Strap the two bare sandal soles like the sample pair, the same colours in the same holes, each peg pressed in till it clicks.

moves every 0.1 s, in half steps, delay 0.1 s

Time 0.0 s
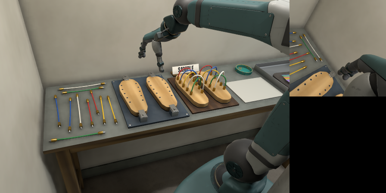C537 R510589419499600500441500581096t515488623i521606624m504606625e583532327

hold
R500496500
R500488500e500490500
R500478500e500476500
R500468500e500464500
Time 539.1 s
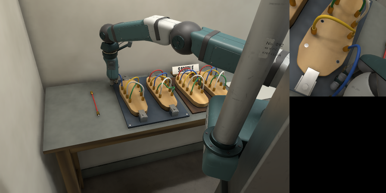C537 R472640467498580560503560420018t515531624i521563626m504564625e535559403

Rt501506499i500497500m500496499
Rt501507499i500497500m500496499
Rt501506499i500496499m500496499
Rt501505499i500495499m500496499
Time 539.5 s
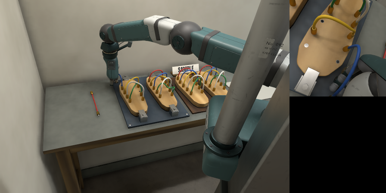C537 R472640467498580560503560420009t516536624i521560626m504560624e535559403

Rm500496499
Rt500502500i500496499m500496499
Ri499495498m501496499
Rm501496499
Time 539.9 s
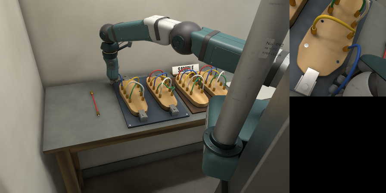C537 R472640467498580560503560420000t516540624i522556625m504555623e535559403

hold
hold
R500482500502502501500i500496499m500499500
R503464499501504503500
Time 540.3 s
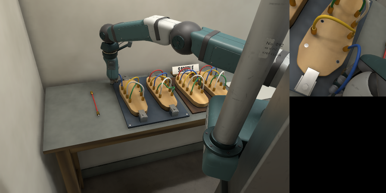C537 R472640467498580560503560420000t516539624i521554624m505551622e535559403

R507452494504514506500
R511456487507524509500i500496499
R515462484509530514500
R517472483509534516500
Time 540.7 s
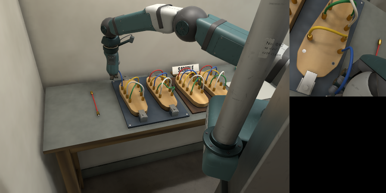C537 R473632466500578562493562422000t516539624i521554624m505550622e536546402

R517476483509534516500
R515478482506534517500
R515476484506534517500
R517476485505534519500
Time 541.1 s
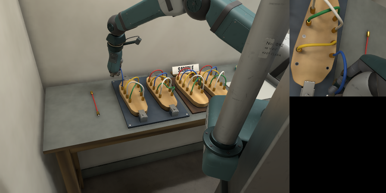C537 R477626463507574566468565431000t516539624i521553624m505550622e540529398

R517476485505534519500
R517476485503532520500
R515476484503532520500
R517478485503532520500
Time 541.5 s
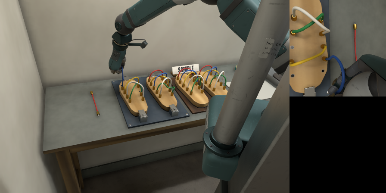C537 R480621460513573567444561444000t516539624i521553624m505550622e545518394

R517478483500532522500
R517480483500532523500
R519484484501530524500
R521490484501530524500
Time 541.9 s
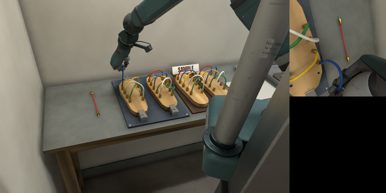C537 R484617457517575564423551461000t516539625i521553624m505550622e550510390

R522494483501528526500
R522498481500528528500
R523500479500526528500
R526502478500526528500
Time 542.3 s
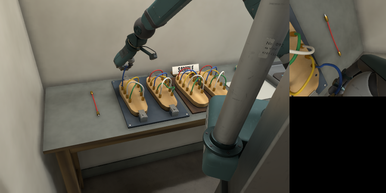C537 R488616453515577562409535479000t516538625i521553624m505550622e555504387

R526504478499524530500
R525504480499524530500
R525504480499524532500
R525502480499524532500
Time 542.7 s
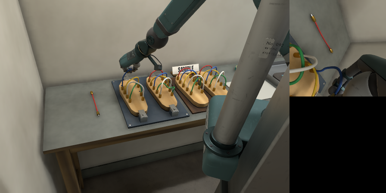C537 R493616449510580559401515496000t516538625i521553624m505550622e558500385

R525504480497522531500
R524506481495522530500
R520508486490522531500m499500499
R519510490489524530500
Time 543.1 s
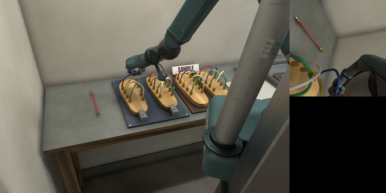C537 R498617444501583556401493513000t516538625i521553624m505550622e560498384

R515512495486524527500
R511516498482522523500
R507518498479522522500
R506518500477524521500
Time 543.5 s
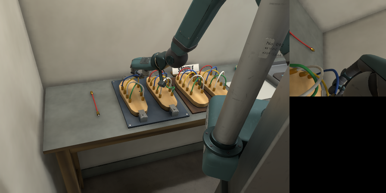C537 R500620443493587548408476531000t515538625i521553625m504550621e560500386

R506518502477524521500
R507518505479524522500
R507518505479524522500
R506520502479524522500
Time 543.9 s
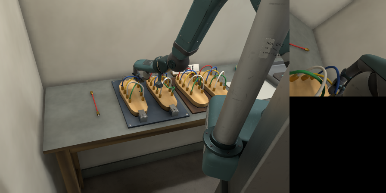C537 R501624443486593535419469550000t515538625i521553625m504550621e558502389

R506526502479522520500
R504528501483518517500
R504520501490510509500
R502508501497504503500
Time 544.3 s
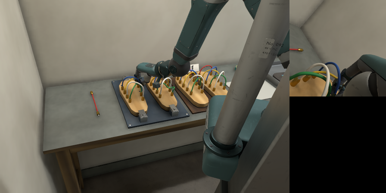C537 R502629443477594524433467566000t515538625i521553625m504550621e556506392

hold
hold
R497504497
R494510493500498500500
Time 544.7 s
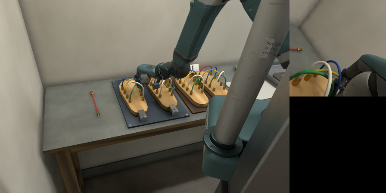C537 R502630443476594523435467568000t515538625i521553625m504550621e556507393

R496512494
R499512497
R501512498m501500501
R500512500
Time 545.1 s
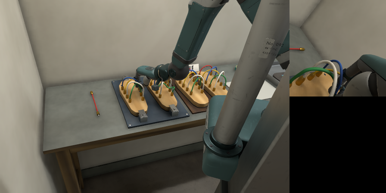C537 R501632442476594523434467568000t515539624i521553624m504550621e555508394

R500510504497500497500
R503508510495500492500
R503506514492500488500t501502499m500502501
R503504514489500485500t501504499m500503502
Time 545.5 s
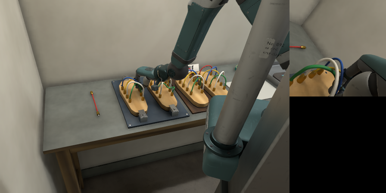C537 R502633442478595521433470568000t515540624i521553624m505549621e555509394

R501504513484500479500t501505498m499504502
R498502512481498476500t501506499m499504502
R496502509480496475500
R495502507481496476500t500504500i499495498m500499500
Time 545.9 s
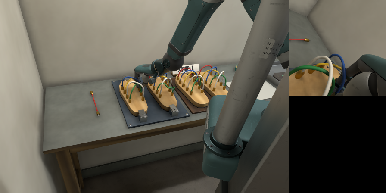C537 R502634444491599511430486570000t516541624i521553624m504552623e557507393

R499502504489496485500m500498499
R500502500494498493500t500502499m501497498
Rt500501499i499494498
Rt500498499i500494498
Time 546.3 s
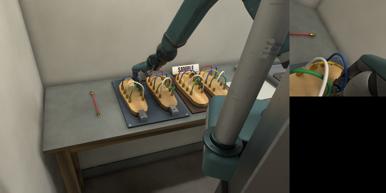C537 R502633445502600503428499569000t515542624i521553624m504552623e557506393

R502504501
hold
R503506499i500495498
R505510498t501502500i499496498
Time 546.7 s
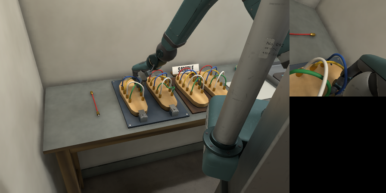C537 R502633445502600503428499569000t515539624i521551624m505551622e557506393

R505514498
R505516498
Rt501503500i500498499m499500501
Rm499499501
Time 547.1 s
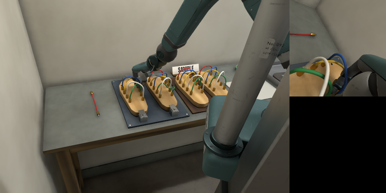C537 R502634445501600503428499569000t516540624i521551624m505550621e557506393

hold
Rt500504499
Rm501499500
R503508499
